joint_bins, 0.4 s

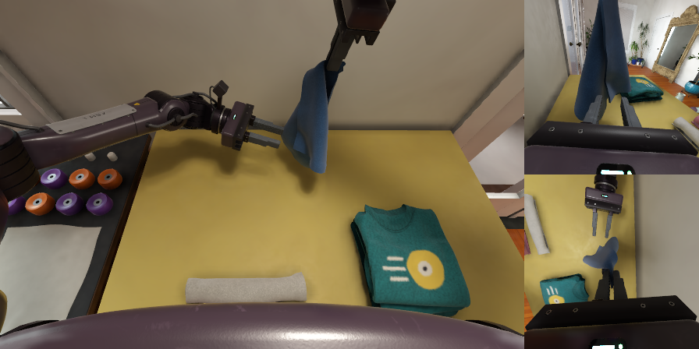R joints 140 25 -122 89 -73 40 61, 540 -126 1160, 14 10 -99, 99 -1 14, 6. L joints 74 34 -97 73 -16 58 55, 534 -34 968, -23 -96 -17, -97 23 -1, 33. Torso joints 717. Base. Head 0 56. Camera 127 1 1416, 55 0 -83, 0 -100 0

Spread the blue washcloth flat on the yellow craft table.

128 128 128 128 128 128 128 15 128 128 128 128 128 128 128 77 128 128 128 128 128 128
